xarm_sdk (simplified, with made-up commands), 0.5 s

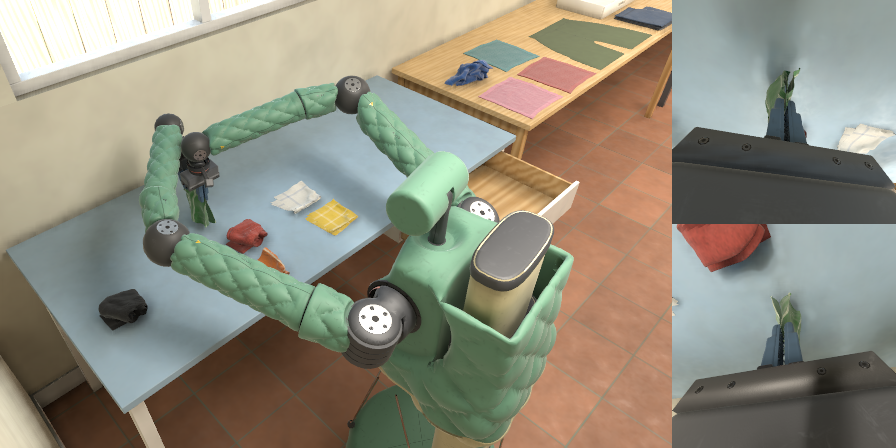R 854 97 942, 13 -2 -99, 13 99 0, 4. L 948 85 942, -14 1 -99, -13 -99 1, 3. Base. Camera -353 895 2031, 48 -58 -66, -78 -63 -1
right.set_servo_cartesian([853.8, 97.1, 942.4, -179.8, 7.8, 172.5])
right.set_gripper_position(32)
left.set_servo_cartesian([947.8, 84.6, 942.3, 179.7, 8.1, -7.4])
left.set_gripper_position(24)
base.move(0.0, 0.0, 0.0)

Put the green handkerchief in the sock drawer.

right.set_servo_cartesian([850.7, 82.2, 933.2, -179.8, 7.9, 172.5])
right.set_gripper_position(46)
left.set_servo_cartesian([946.0, 69.7, 933.2, 179.7, 8.1, -7.4])
left.set_gripper_position(44)
